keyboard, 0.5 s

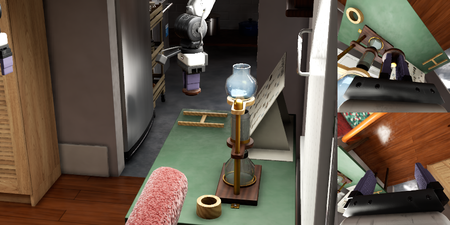R -532 466 1598, 0 100 0, -90 0 45, 94. L 53 535 1602, 0 100 -1, -31 1 95, 14. Base. Camera 845, -1 36 93, 100 3 0

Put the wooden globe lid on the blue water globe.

L> d42 r101 s38 x8
